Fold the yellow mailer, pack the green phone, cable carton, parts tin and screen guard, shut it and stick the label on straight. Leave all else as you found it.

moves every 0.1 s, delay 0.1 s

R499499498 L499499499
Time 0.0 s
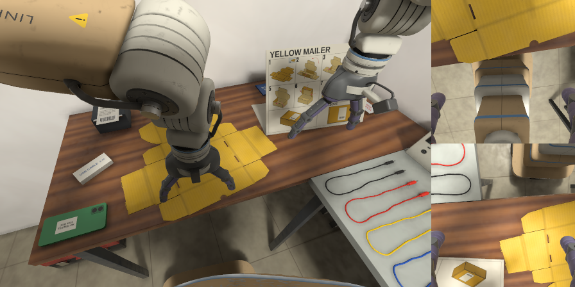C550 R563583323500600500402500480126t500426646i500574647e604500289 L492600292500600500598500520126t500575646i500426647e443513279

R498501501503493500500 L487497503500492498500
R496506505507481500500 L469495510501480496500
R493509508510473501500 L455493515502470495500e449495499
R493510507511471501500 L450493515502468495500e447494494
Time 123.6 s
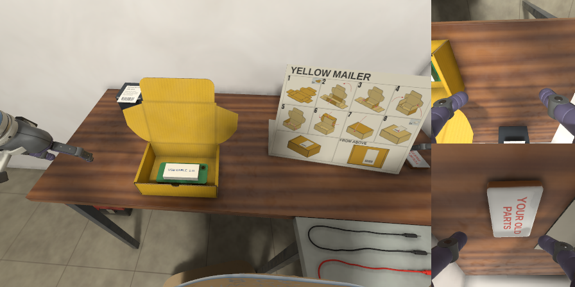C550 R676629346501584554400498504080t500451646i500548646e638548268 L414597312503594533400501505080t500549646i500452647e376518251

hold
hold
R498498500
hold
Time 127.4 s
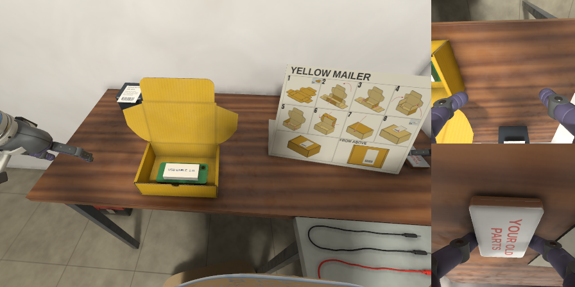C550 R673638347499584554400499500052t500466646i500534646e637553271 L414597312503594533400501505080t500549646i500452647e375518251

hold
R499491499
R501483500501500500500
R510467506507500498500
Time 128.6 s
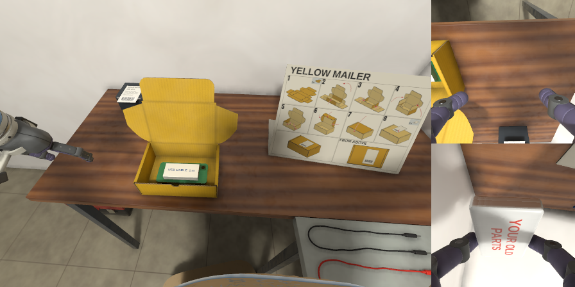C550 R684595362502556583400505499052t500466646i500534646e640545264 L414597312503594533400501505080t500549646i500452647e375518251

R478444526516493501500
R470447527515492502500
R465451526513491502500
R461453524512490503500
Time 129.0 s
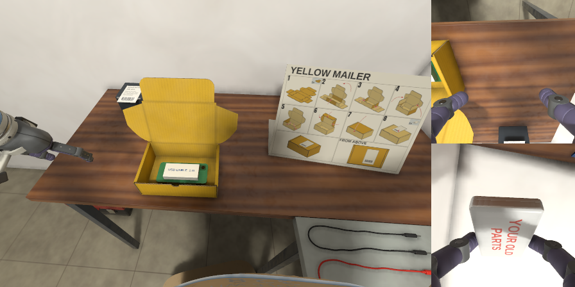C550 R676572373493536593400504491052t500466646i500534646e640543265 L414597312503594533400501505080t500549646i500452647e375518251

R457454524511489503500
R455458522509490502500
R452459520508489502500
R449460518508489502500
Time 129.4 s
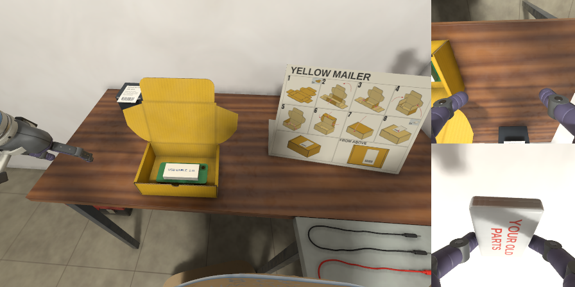C550 R659554383479521595403503478052t500466646i500534646e638542269 L414597312503594533400501505080t500549646i500452647e375518251

R449462515507489502500e494493512
R446464513506488501500e493491514
R444464511505487501500
R442467509504488500500
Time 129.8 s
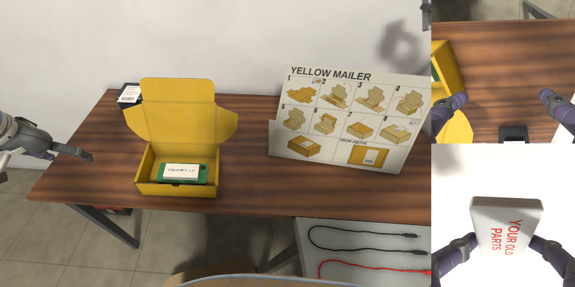C550 R637538390463512592407503463052t500466646i500534646e636539274 L414597311503594533400501505080t500549646i500452647e376518251

R442469507504488500500
R441471503504488500500
R440473501503487499500
R438474498502487498500
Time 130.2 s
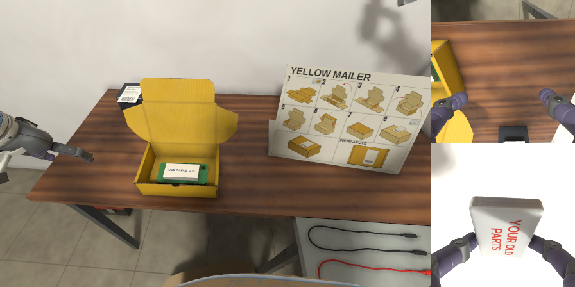C550 R613526394448507585415506447052t500466646i500534646e632536280 L414597311503594533400501505080t500549646i500452647e376518251

R438476496501487498500
R436479494501487498500
R437481492501488497500
R436484489501488496500e485487514
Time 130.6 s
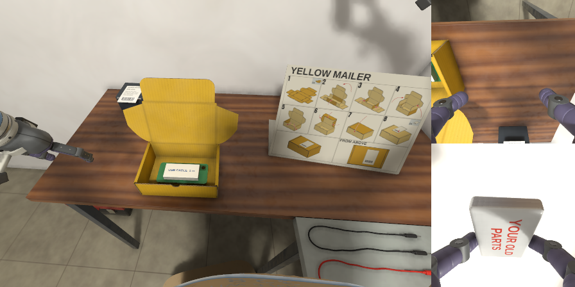C550 R588517393433507574426509433052t500466646i500534646e627532286 L414597311503594533400501505080t500549646i500452647e376518251

R436487487500488496500
R436490484499488495500
R435493482499487495500
R438497480499488494500
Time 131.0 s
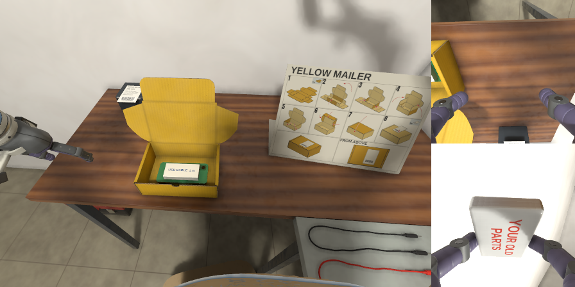C550 R561512388422511562439513422052t500466646i500534646e622527291 L414597311503594533400501505080t500549646i500452647e376518251

R439501478498488493500
R440504476498489493500
R440507474497489492500
R442512473497489491500
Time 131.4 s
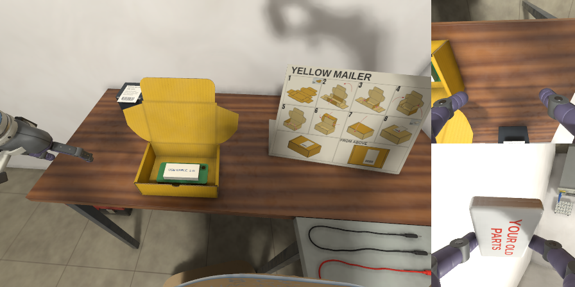C550 R535512379414520548455516412052t500466646i500534646e614523296 L414597311503594533400501505080t500549646i500452647e376518251

R443516472497490491500e475488512
R447521471497491491500
R448524468497490490500
R452529468496491489500
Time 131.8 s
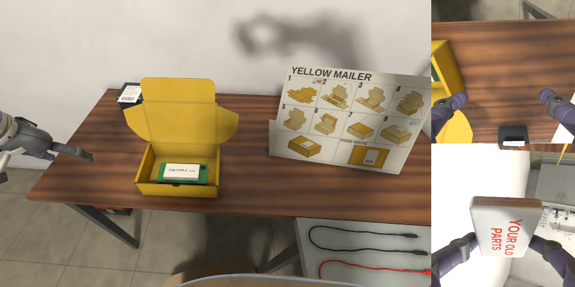C550 R512520367412533534470517406052t500466646i500534646e605519301 L414597311503594533400501505080t500549646i500452647e376518250

R454533469496492489500
R457538468496492488500
R461541468496493488500
R466544470496494489500
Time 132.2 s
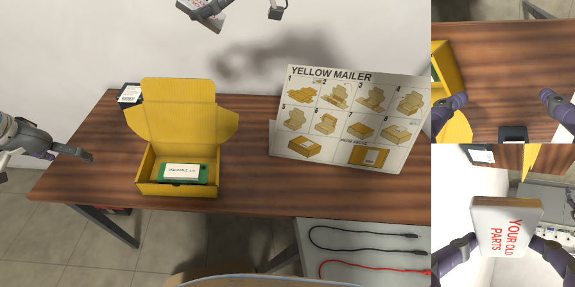C550 R492534354415549521484515402052t500466646i500534646e594517305 L414597311503594533400501505080t500549646i500452647e376518251

R469548471496494489500
R474550472496495488500e471505508
R478553473496496488500e471506507
R483555475496497489500
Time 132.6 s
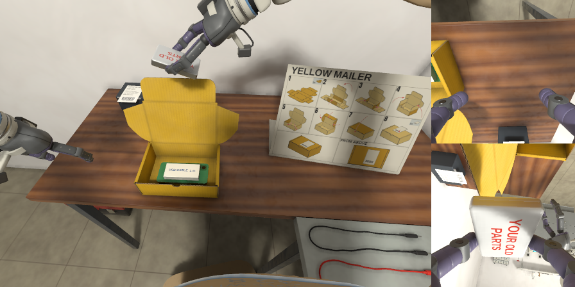C550 R479555342423563511495511401052t500466646i500534646e582519309 L414597311503594533400501505080t500549646i500452647e376518250

R486557477496498490500
R491559480496499490500
R494560482496500490500
R498561484496501491500
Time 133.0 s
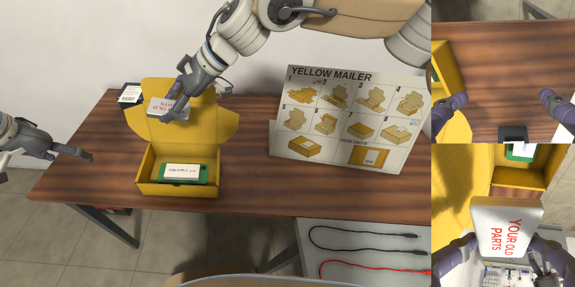C550 R473580333434575505499506400052t500466646i500534646e572526312 L414597311503594533400501505080t500549646i500452647e376518251

R502560486496502492500
R504551489497502493500
R505537493498502495500e490516501
R504519496e495506500
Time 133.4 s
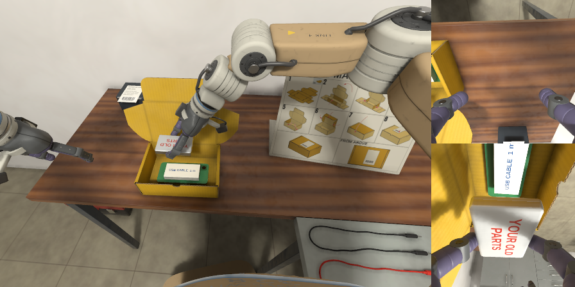C550 R473605327443582502498500400052t500466646i500534646e566536314 L414597311503594533400502505080t500549646i500452647e377518250

R503506498e498501500
R502499498500500500500e499500500
R501498499e498502500
Re498503500
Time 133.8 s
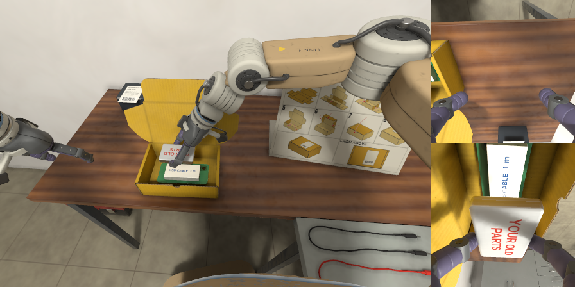C550 R474611327445584501497500400052t500466646i500534646e565538314 L414598311503594533400502505080t500549646i500452647e376519251

hold
hold
hold
R503498499
R504499498
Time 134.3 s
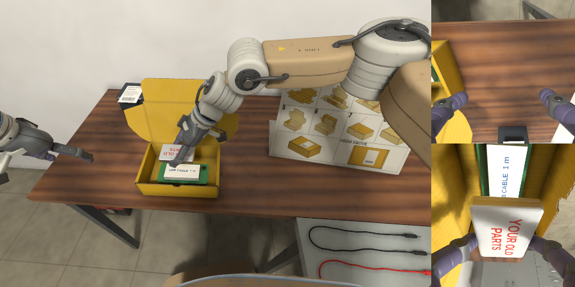C550 R473611327445584501497499400052t500466646i500534646e564539314 L414598311503594533400502505080t500549646i500452647e376519251

hold
hold
hold
R502511499
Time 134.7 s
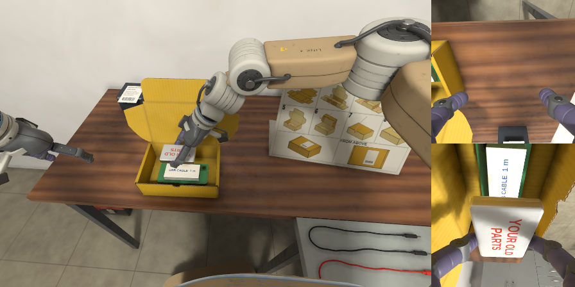C550 R474611326445584501497499400052t500466646i500534646e565539314 L414598311503594533400502505080t500549646i500452647e376519251

R502523498
R502530498
R502528498500500500500
R502525498
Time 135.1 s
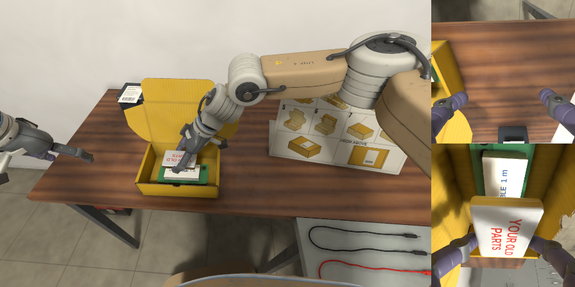C550 R474619326445584501497499400052t500466646i500534646e565544314 L414598311503594533400502505080t500549646i500452647e376519251

R502521498
R501515499
R501511499
hold
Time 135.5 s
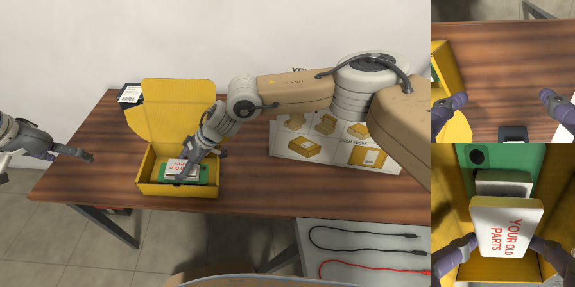C550 R474628326445584501497499400052t500466646i500534646e564550314 L414598311503594533400502505080t500549646i500452647e376519251

R502501499t500514497i500479495
Rt500505499i500493499
Rt500499500i500501500
R501498499t500497500i500503500
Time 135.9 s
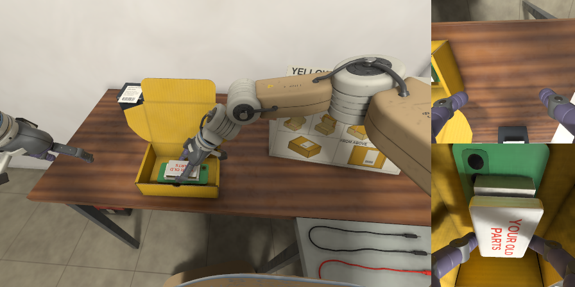C550 R475630326445584501497499400052t500465646i500535646e564551313 L414598311503594533400502505080t500549646i500452647e376519251

Rt500495500i500505500
Rt500494500i500506500
Ri500504500
Rt500498500
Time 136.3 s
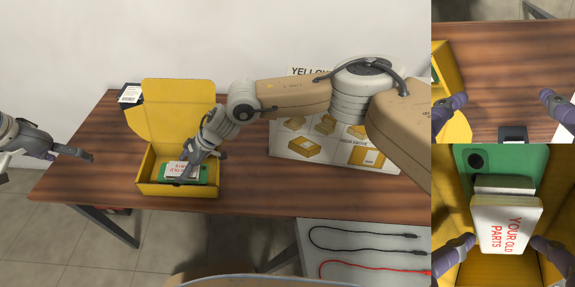C550 R474630326445584501497499400062t500460646i500539646e564551313 L414598311503594533400502505080t500549646i500452647e376519251

hold
hold
R501485499
R501471499
R501463499
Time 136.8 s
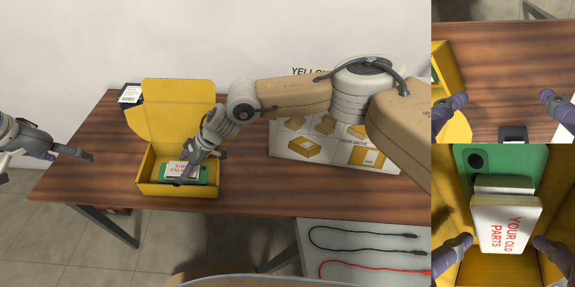C550 R474628326445584501497499400066t500458646i500541646e564550313 L414598311503594533400502505080t500549646i500452647e376519251

R503465496499499500500t500494500i500506500e503477501
R514464482497493501500t500482500i500518500e516475500
R527462468495486502500t500471500i500529500e533478501
R539459468496484504500t500468497i500536495
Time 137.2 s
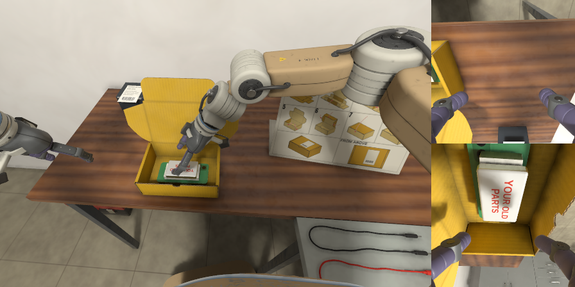C550 R476614323445584498500498400078t500452646i500547647e568540314 L414597311503594533400502505080t500549646i500452647e377518250

R546459478497486504500t500466487i500538486
R551458492500489505500t500469481i500534482
R552459504502492506500
R553460514504496507500
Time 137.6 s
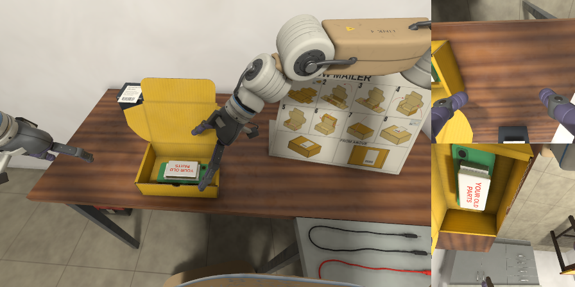C550 R493597314442580486519496402126t500410636i500590637e588533312 L414597311503594533400502505080t500549646i500452647e376518251

R553463520506499507500
R553465525507502506500t500498498
R553467528507505506500t500499499e540493471
R553470529507507506500
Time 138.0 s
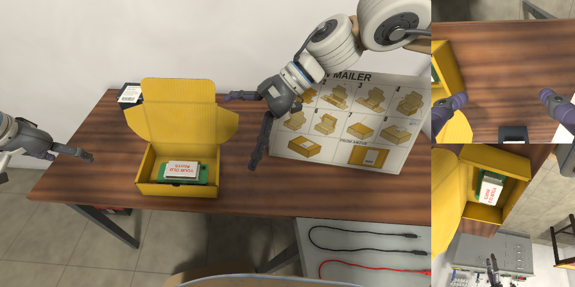C550 R515581322434575491520506402126t500399627i500602629e610529301 L414597311503594533400502505080t500549646i500452647e376518251

R553472529507508505500
R553474528506509505500
R554476528506510505500
R555479528505512504500
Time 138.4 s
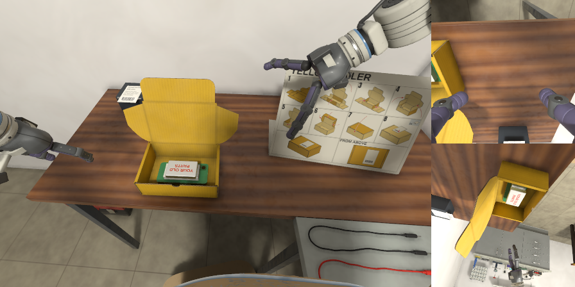C550 R536570336428569506508517402126t500398626i500602629e624529289 L414597311503594533400501505080t500549646i500452647e376518251

R555480527504513504500
R546485522503512503500
R535489517502510502500
R519494509
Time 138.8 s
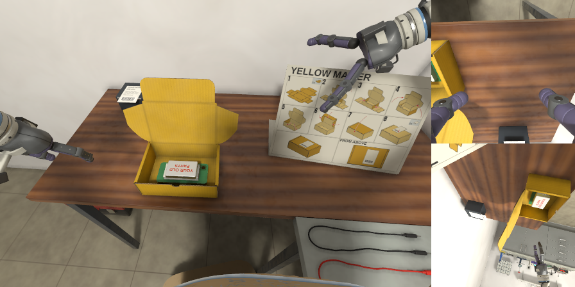C550 R558562347426564522490523403126t500398626i500602629e631531281 L414597311503594533400501505080t500549646i500452647e376518251

hold
hold
hold
R499499499
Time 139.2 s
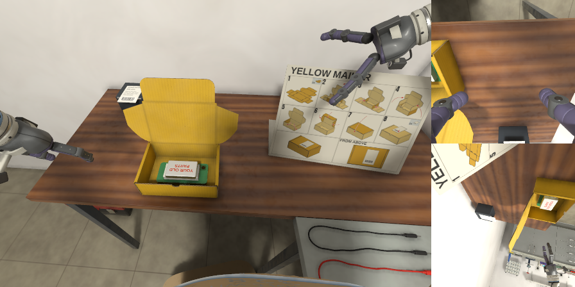C550 R563561350427563526486523404126t500398626i500602629e632531280 L414597311503594533400501505080t500549646i500452647e376518251

hold
B502500503
B508499511
B516498521
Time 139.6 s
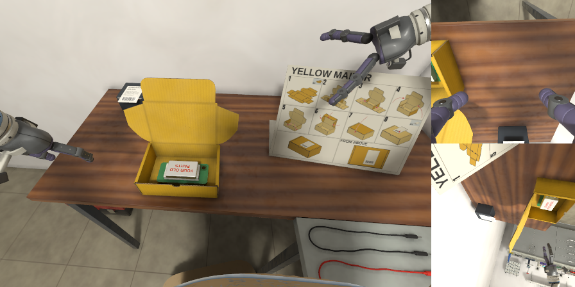C550 R563561350427563526486523404126t500398626i500602629e632531280 L414597312503594533400501505080t500549646i500452647e376518251

B525498531
B532498541
B537497547
B541497552
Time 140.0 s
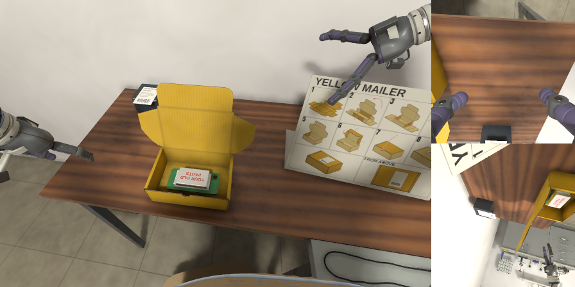C550 R563561351427563526486523404126t500398626i500602629e632531276 L414597312503594533400501505080t500549646i500452647e376519252

B542497553
B540497551
B537498547
B532498541
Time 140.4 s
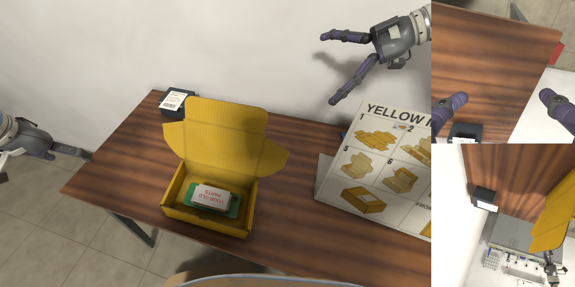C550 R563561350427563526486523404126t500398626i500602629e632531275 L414597311503594533400501505080t500549646i500452647e376518251

B526498532
B518498522
hold
hold
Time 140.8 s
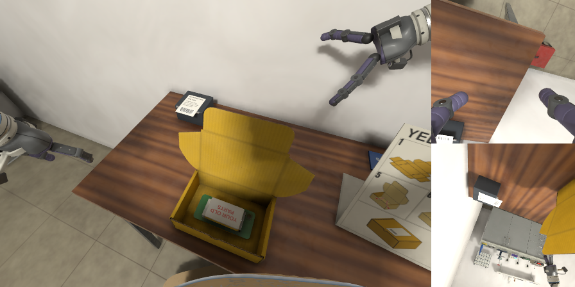C550 R563561349427563526486523404126t500398626i500602629e632531278 L414597311503594533400501505080t500549646i500452647e376518250

L500498497500499500500
hold
hold
hold
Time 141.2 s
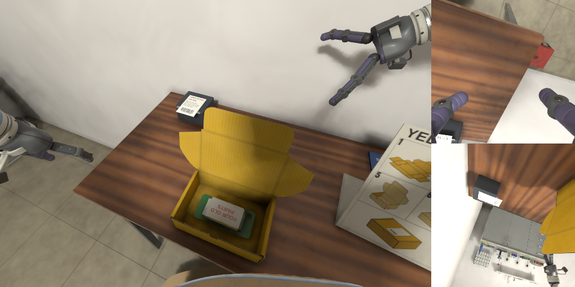C550 R563561350427563526486523404126t500398626i500602629e632531280 L414597312503594533400501504080t500549646i500452647e376518251

hold
hold
hold
hold
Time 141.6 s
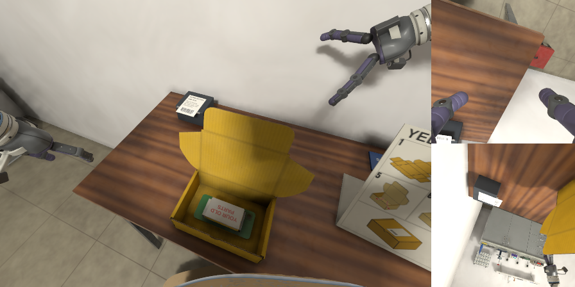C550 R563561350427563526486523404126t500398626i500602629e632531280 L414597311503595533400501504080t500549646i500452647e376518251

hold
R514518497492507499500
R529537494485514497500
R538545493481518497500
R540542493481519497500
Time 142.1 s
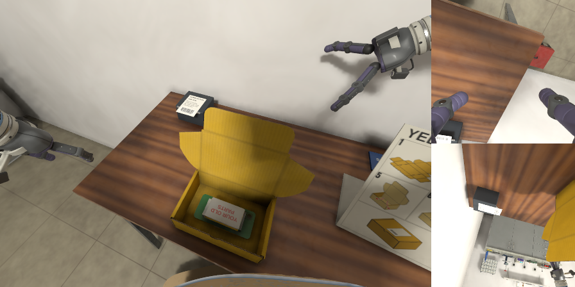C550 R569569349431567526477513404126t500398626i500602629e633533278 L414597311503595533400501504080t500549646i500452647e376518251

R542541494482521496500
R543538494483523496500
R545536495483525496500
R547535495483526496500
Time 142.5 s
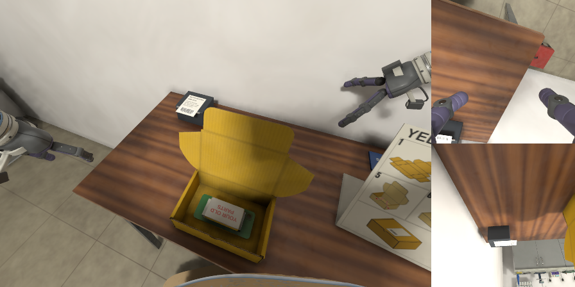C550 R586586348441577526450491414126t500398626i500602629e635537275 L414597311503595533400501504080t500549646i500452647e376518251

R548534494484526495500
R548532494485527495500
R549531493486528494500
R549529493487528494500
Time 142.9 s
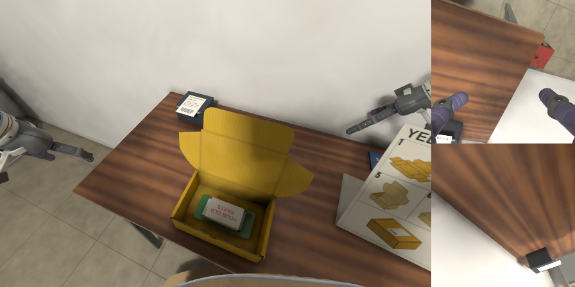C550 R607602346456586526421477443126t500398626i500602629e636540273 L414597311503595533400501504080t500549646i500452647e376518251

R548528492488528494500
R547528491489529493500
R546529489490528492500
R546530488490528491500
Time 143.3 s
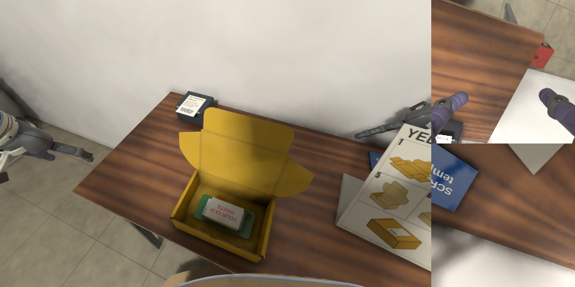C550 R628615343473593524404477484126t500398626i500602629e636542273 L414597311503595533400501504080t500549646i500452647e376518251

R545532486490528490500e495503511
R541532485490526489500
R533528486492522490500
R523523488494515491500
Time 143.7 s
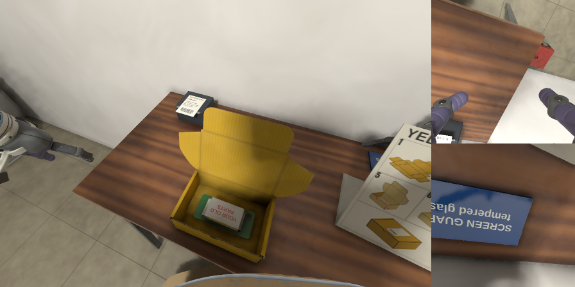C550 R648629338494598516404490525126t500398626i500602629e634544277 L414597312503595533400501504080t500549646i500452647e376518251

R512513493497508494500
hold
hold
hold
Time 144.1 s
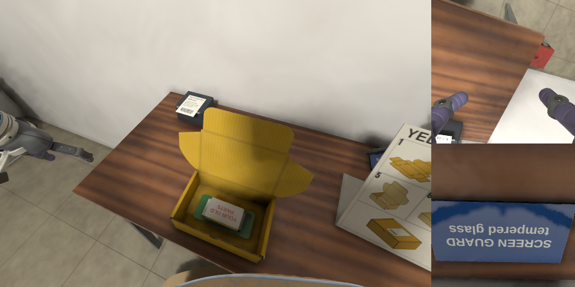C550 R654636334504599511408499539126t500398626i500602629e633546280 L414597311503595533400501504080t500549646i500452647e376518251

hold
hold
R498498499
R497498499
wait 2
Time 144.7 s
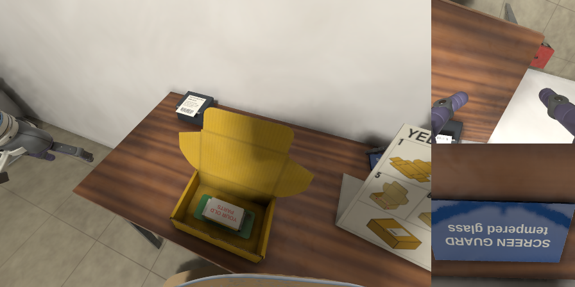C550 R654636335504599511408499539126t500398626i500602629e633546280 L414597311503595533400501504080t500549646i500452647e376518251

hold
R502505499500499500500
R505513500500498500500
R504516499
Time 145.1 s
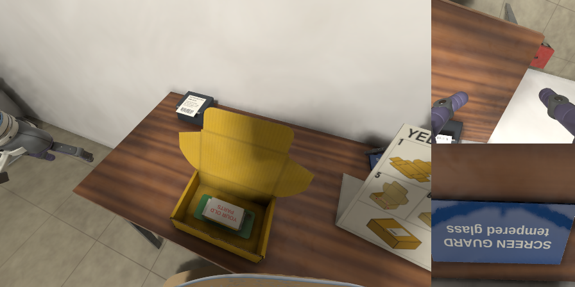C550 R655638335504599511407499538126t500398626i500602629e632546280 L414597312503595533400501504080t500549646i500452647e376518251

R501513499
R499507498
hold
hold
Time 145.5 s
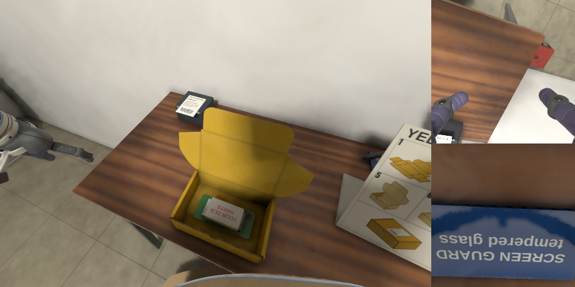C550 R655643335504599511407499537126t500398626i500602629e631549282 L414597311503595533400501504080t500549646i500452647e376518251

hold
Rt500505504i500494503
hold
Rt500505504i500495503
Rt500506505i500494503
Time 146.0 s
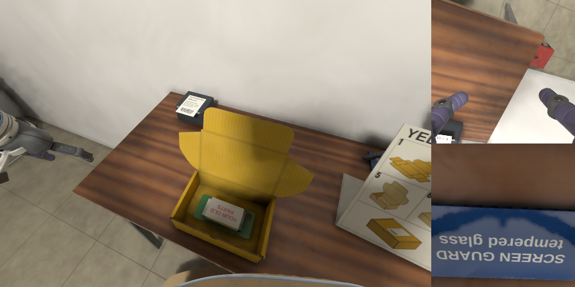C550 R655643335504599511407499537126t500400628i500599631e631549282 L414597311503595533400501504080t500549646i500452647e376518251

Ri500494503
Rt500505504
Rt500506505i500494504
Rt500506505
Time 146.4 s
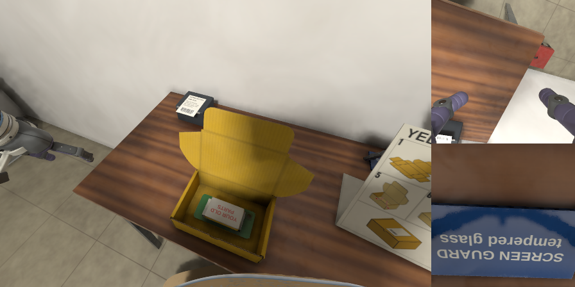C550 R656642335504599511407499537126t500404632i500593634e631549282 L414597312503595533400501504080t500549646i500452647e376518251

Rt500507505
Rt500508506
Rt500508506
hold
Rt500505503i500499500
Rt500511506i500490505
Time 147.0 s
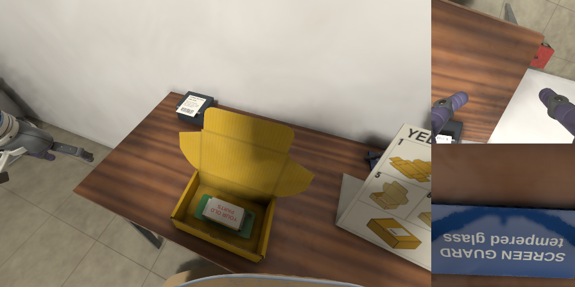C550 R656642335505599511407500537126t500407634i500594634e631549283 L414597312503595533400501504080t500549646i500452647e376518251

Rt500517509i500481510
Rt500522511i500473512
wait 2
R499494499
R496484501501500501500t500521510
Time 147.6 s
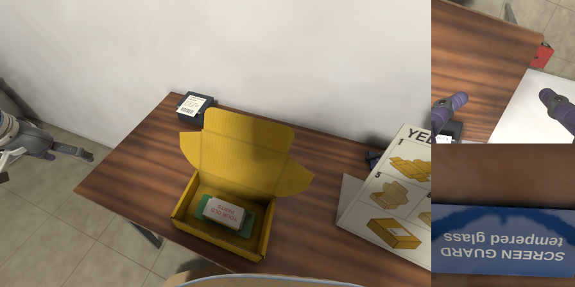C550 R656642335505599511407500537126t500409635i500591635e631549283 L414597312503595533400501504080t500549646i500452647e376518251

R480472508502503503500t500519509i500475511
R462464515502506505500
R450463521503505506500
R446467524504501507500
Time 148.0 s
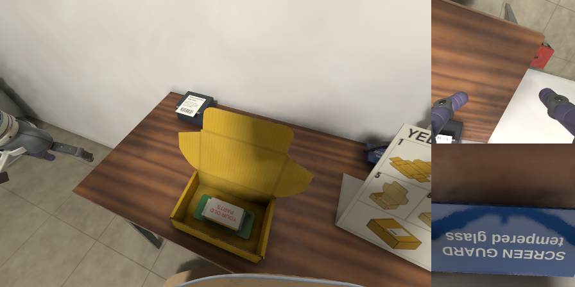C550 R650635337502599512408497539126t500410637i500591635e632545280 L414597311503595533400501504080t500549646i500452647e375518251

R447471524505497507500
R446472523506496507500
R445471521506495507500
R444471519506494507500t500518508i500473511e492490510
